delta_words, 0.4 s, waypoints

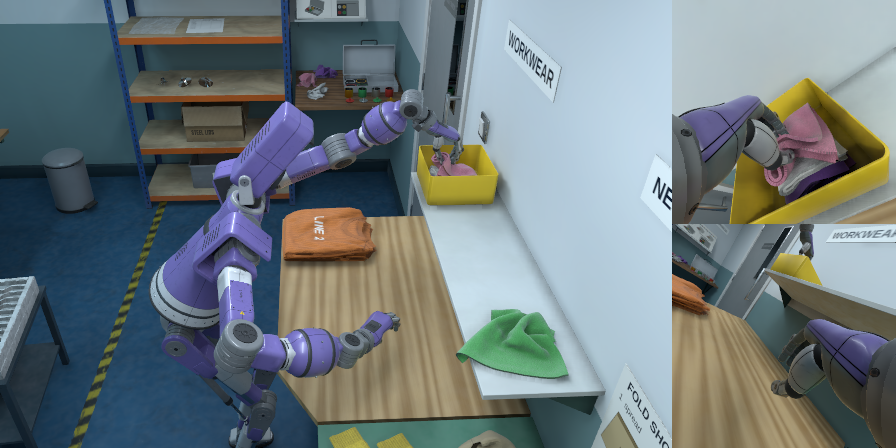R 142 1188 1214, 35 82 46, 49 -57 66, 33, tips 15 23 124, 21 71 125, 4 71 125, -13 72 122. L 355 867 1648, 11 99 0, -99 11 -5, 17, tips 15 -33 123, 21 -65 125, 4 -65 124, -13 -61 122. Base. Camera 2141, 0 56 83, 100 -1 0

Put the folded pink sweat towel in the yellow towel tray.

R right 0 open 1t500500500i500500500m501501501r500500500 L left 3 up 4 tipleft 1 open 2t500502500i500499500m500500501r500501500
